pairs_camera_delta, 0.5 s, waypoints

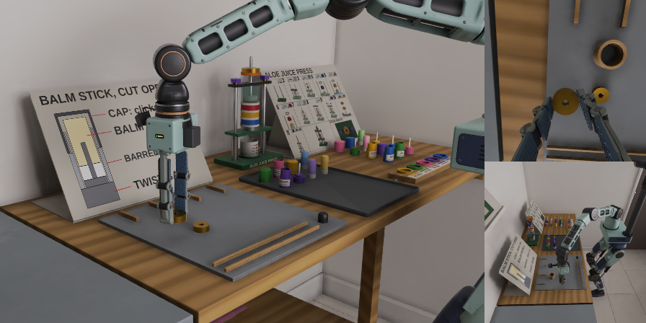R -133 91 1068, -2 97 26, 38 -23 89, 43. Base. Camera 441, 1 -97 -26

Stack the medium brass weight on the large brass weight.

position x=+26 y=-168 z=+59 rotation rx=+0.1 ry=+0.0 rz=+0.1 grip=-8
